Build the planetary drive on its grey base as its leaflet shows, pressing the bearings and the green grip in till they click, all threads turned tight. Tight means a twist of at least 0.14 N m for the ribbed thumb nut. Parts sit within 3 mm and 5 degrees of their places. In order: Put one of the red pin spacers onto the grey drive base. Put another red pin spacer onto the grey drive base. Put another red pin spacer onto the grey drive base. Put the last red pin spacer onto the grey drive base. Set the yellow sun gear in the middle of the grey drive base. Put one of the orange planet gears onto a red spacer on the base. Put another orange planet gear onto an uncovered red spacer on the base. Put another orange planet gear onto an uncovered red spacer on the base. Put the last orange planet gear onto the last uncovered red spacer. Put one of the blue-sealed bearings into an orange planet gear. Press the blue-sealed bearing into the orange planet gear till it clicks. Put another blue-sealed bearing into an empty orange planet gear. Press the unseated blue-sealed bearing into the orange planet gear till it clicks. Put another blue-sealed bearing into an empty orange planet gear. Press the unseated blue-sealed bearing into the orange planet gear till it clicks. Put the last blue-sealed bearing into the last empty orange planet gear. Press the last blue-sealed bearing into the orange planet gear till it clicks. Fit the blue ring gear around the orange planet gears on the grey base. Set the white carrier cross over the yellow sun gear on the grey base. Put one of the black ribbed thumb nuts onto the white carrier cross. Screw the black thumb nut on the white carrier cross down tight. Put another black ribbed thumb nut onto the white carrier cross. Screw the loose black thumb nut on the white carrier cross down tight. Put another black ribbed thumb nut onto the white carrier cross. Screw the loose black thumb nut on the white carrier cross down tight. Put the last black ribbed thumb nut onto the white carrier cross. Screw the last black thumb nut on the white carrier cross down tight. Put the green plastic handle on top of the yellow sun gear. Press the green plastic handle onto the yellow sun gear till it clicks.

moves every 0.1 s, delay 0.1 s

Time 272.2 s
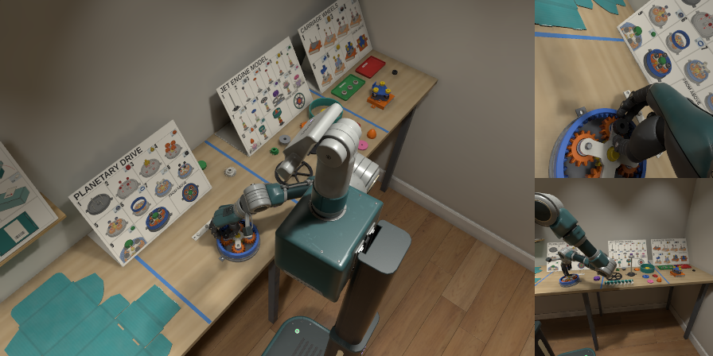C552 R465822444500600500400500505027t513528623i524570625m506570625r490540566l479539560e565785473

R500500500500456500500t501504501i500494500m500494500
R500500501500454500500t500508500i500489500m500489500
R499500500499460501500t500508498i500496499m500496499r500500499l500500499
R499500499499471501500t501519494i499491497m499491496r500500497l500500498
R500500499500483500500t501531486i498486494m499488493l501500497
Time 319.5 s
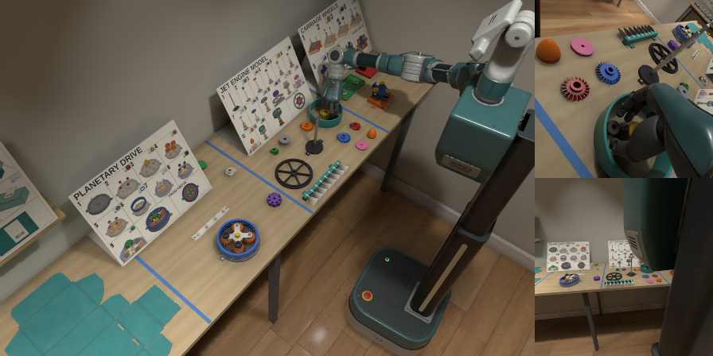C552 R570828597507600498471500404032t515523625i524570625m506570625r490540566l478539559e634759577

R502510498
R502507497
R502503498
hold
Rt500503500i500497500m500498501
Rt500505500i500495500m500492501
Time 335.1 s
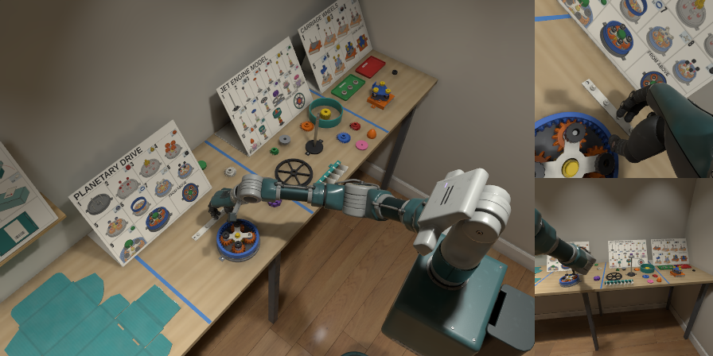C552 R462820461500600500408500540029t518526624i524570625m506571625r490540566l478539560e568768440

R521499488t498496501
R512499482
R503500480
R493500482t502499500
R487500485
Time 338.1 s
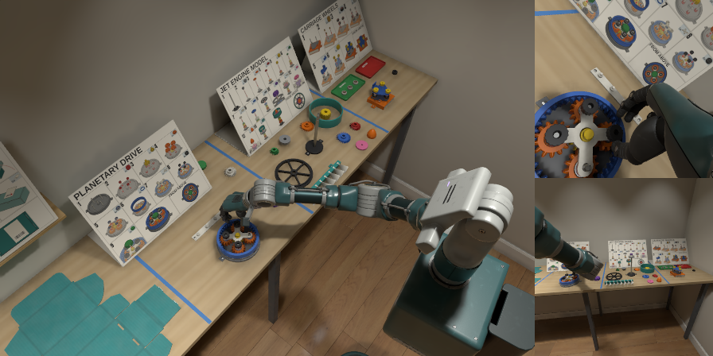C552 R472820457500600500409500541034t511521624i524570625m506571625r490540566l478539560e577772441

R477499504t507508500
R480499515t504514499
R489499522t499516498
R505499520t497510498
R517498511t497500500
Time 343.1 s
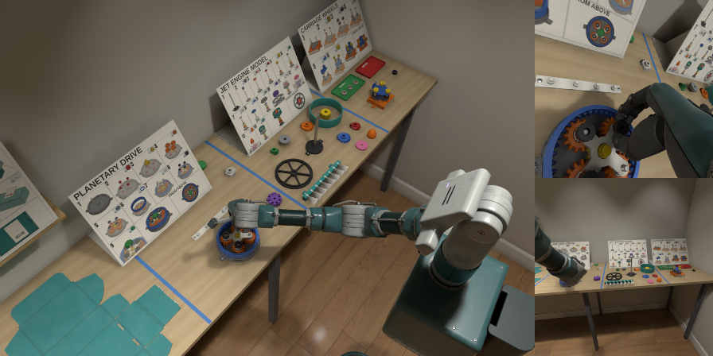C552 R473821454500600500482500598017t515531624i524562625m506563625r490540559l479540553e565777427

R500498497501540499500t501502500i500499500m500499500r500500501l500500501
R500498497501525499500t501500500i500501500m500501500e473477489
R501499497500503500500t501500500i500501500
R501499498499483500500t501499500i500502500m500501499e515506514
R502500499499464500500t500498500i500502500m500501499
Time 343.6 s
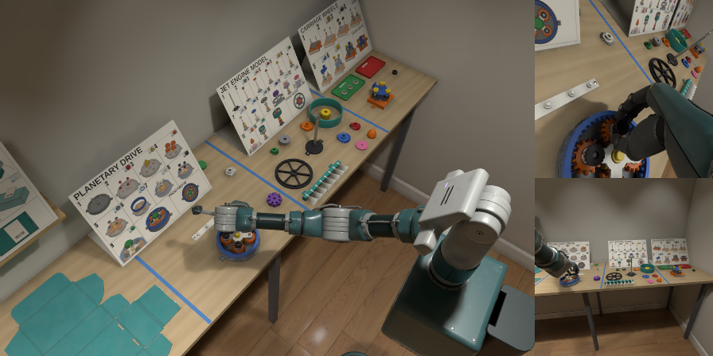C552 R473821454500600500525500597021t515529624i524565625m506566626r490540560l479540554e550769419

R501500499500451500500t500496500i500503500m500503500
R502500498500446500500m500503500
R501500499500446500500i500503500r500500501l501500501
R501500500500445500500r500500502l500500503
R500499500500446500500t500499500
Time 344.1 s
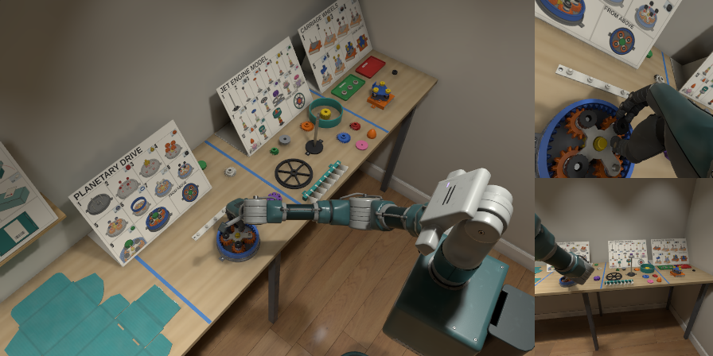C552 R474821454501600500439500580028t515526624i524568625m506569625r490540560l479540554e571776433

R501499500499449501500r500500502l500500503
R500499500499452501500t500500501i499498500m500498500r500500505l500499503
R500498501499454501500t500504501i499494500m500495500
R500498501499456501500e492476516
R500498501499460501500t500502500i500499500m500499500e486474513
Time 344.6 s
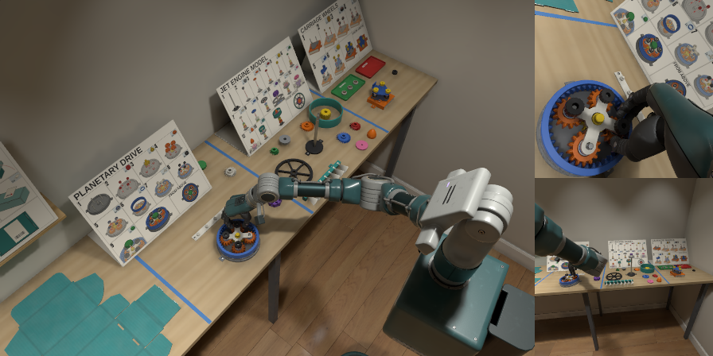C552 R474822454501600500400501501024t515527625i523566626m506567625r490540566l478539559e580769446

R500498501499468501500t501509497i500497498m500497498r500500499l501501499
R500497500499480501500t502517494i499492497m500493496r500500497l501501498
R500498499500500500500t502521492i499489496m500491496l501501497
R500498498500518500500t502522491i498488496m500490496r500500497e508496507
R501498498500529500500t502524490i498487496m499489496r500500497l500500498
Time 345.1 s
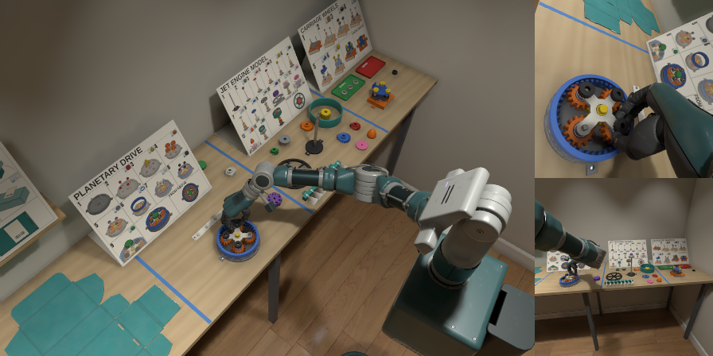C552 R474822455500600500405500469017t516532623i524564625m506564624r490540564l479540557e575762449

R500498498500535500500l500500498
R500498497500538500500t503524490i498485495m499487495r500500497l500500498
R500498497500541500500t502523491i498486496r500500497l500501498
R499498498500544500500t503522491m500488495l500501498
R499498498501548500500t502520493i498488497m500490497r500501497l500501498
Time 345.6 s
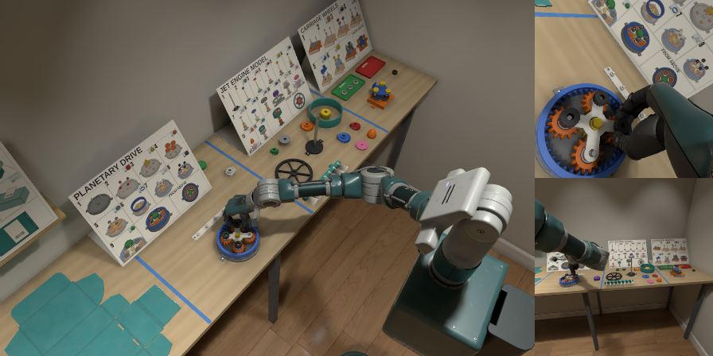C552 R474822454500600500407500535016t515533623i524564625m505564624r491540559l479540554e580764450

R499498498501552500500t502517494i498491497m500492497l500501498
R499498498500555500500t502513496i498492498m500494498r499501498
R499498498500555499500t501510497i499494498m500495498r499501499l500501499e458503467
R499498498500555499500t502508498i499496499m501497499
R500498498501554499500t501507498i499496499
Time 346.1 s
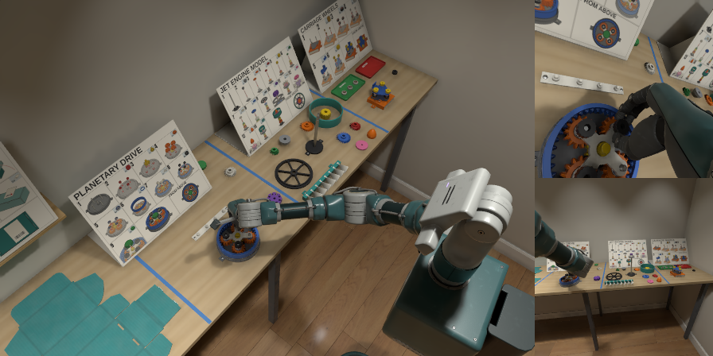C552 R473821454499600499476500597017t514531624i524563625m506564625r490541557l478542551e567771436

R500498498501545499500t501503499i500499500m500499500
R500498497500531499500t501501500i500501500m499500500
R501498497500510499500t501500500i500501500m499501500
R502499498500489499500t501499500i500502500m500501499
R503500499500469499500t500498500i500502500m500501499e527511523
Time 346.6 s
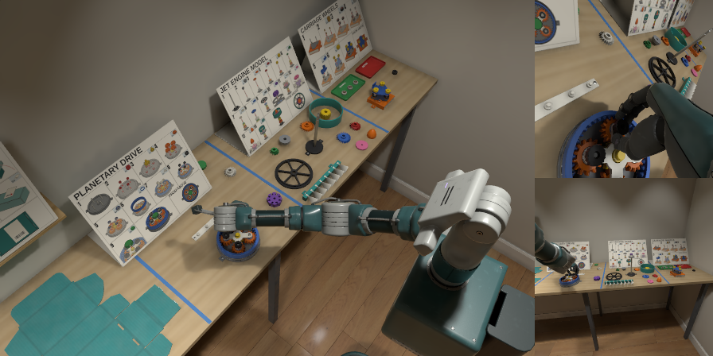C552 R473821454499600501528500596021t514530624i524565625m505566626r490542556l478542551e550766422

R502500499499455500500t500496500i500504500m500503500
R502501499499447500500i500502500m500503500
R502501499500445500500t500497500i500502500m500501500r500500503l500499501e542500536
R501500499500445500500t501498500r500499504l501497503
R501500499499446500500m501500500r500497505l501497505
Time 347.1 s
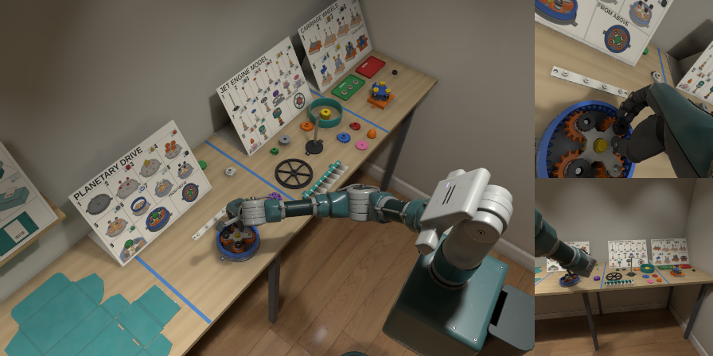C552 R474821454500600501444500583028t514526624i524569625m506569625r490541558l478541552e569771438

R501499499499449500500r500499506l501499505
R501499499499453501500t500499500l500500504
R500499500499457501500t500503501i500495500m500496501r500501504l500500504
R500499501500460501500e496479513
R500498501500462501500t500504500i500495500m500495500
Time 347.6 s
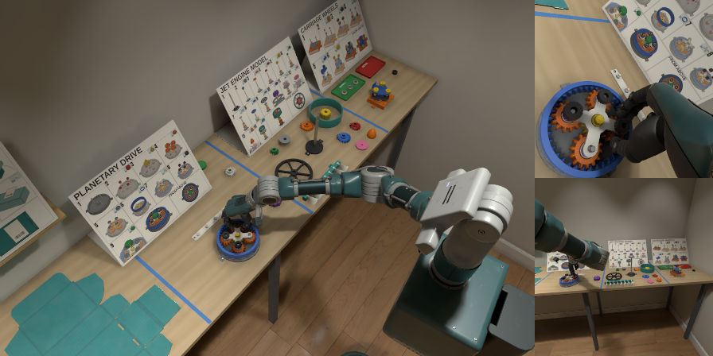C552 R474822454501600500400501510026t515526624i524567626m506567626r490540565l479539559e580764450

R500498501499465501500t500503499i500499499m500498499e485488502
R500498499499471501500t501510497i499494498m500495497r500500498l500500498
R501498498500484501500t501517494i498491497m500492496r500500497l501500497
R501498498500503500500t502525490i498486496m499489495
R501499498500519499500t503527489i498486495m499488495r500500497l501501497
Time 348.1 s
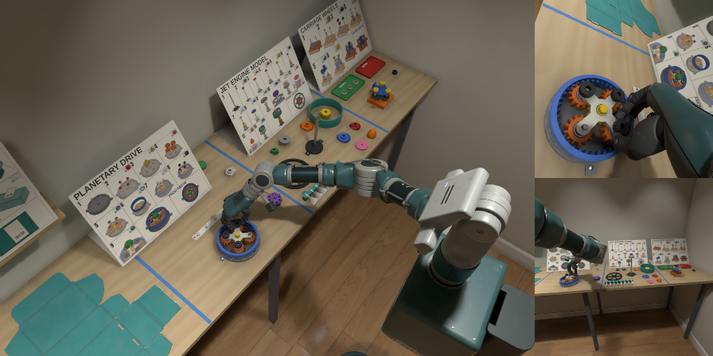C552 R474822455500600500407500464017t515532623i523565625m506564624r490540564l479539557e575758452

R501499498500530499500t503527489i498484495m499486494r500500497
R501499498500534500500l501500498
R501499498500536500500t503523492i498486496m500488496r500500497l500500498
R500499497501539500500t503520493i498488497m500490497l500500498
R500499497501541500500t502516495i498490497m501492497r500501497l500500498
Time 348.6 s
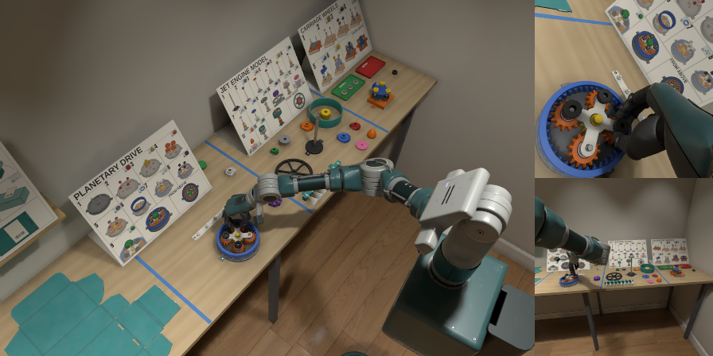C552 R474821455500600499402500520016t515533623i524564625m505564625r490540560l479540554e580759453

R500499497501546500500t502510497i499493498m501494498l500501498
R499499498500551499500t502506498i499495498m501496498r500501498e475513477
R499499498500554499500t501504499i499496499m500498499r500501498
R499499498501555500500t501503499i499497499l500501499
R500499497501555499500t502507498i499497499m500497499r499502500l500501500
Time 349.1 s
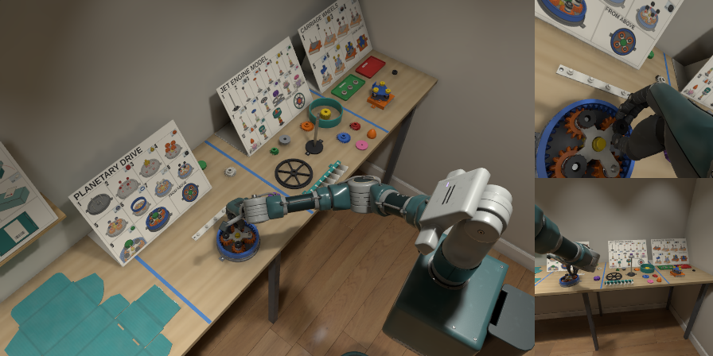C552 R474821454500600499455501589018t515530624i524564625m506564625r490541557l478541552e571766443

R500499498501555499500t503510498i499495499m500496499e450492460
R500499497501546499500t501505499i500498499m500498499r500501500
R500498497501533499500t500499500i500501500m500501500r501499500l500499500
R501499498500512499500t500498500
R501499498500492499500t500497500i500502500m500501500
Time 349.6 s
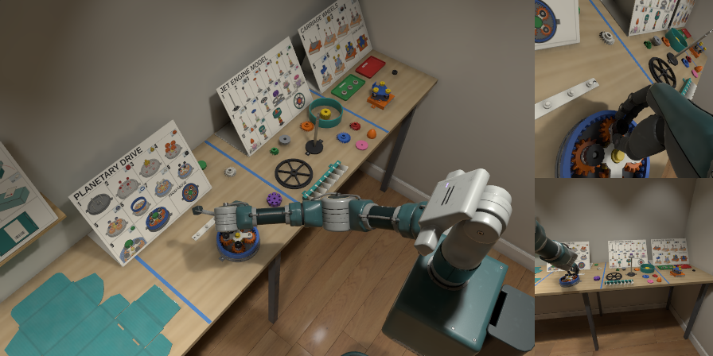C552 R473821454500600500531500595020t514530624i524565625m507566625r490542557l478541552e550764426

R502499498500487500500t500497500i500502500m500502500
R502500498500493500500t500496500i500503500m500503500
hold
Rt501498500r500499502l501500502
Ri500501500r500498503l500500503
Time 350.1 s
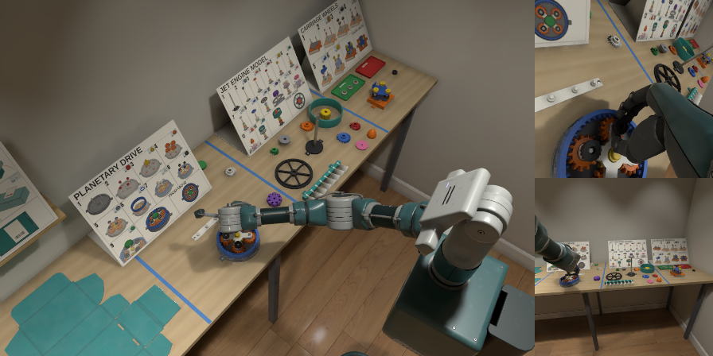C552 R474821454500600500519500598028t514526624i524568625m507569625r491542557l478541552e553765428

Rr499499502
R501499499500493500500r499500502
R501499499500473500500l501499501
R501500500500455500500r500500502l501499502e538505534
R502500500500447500500r500500502
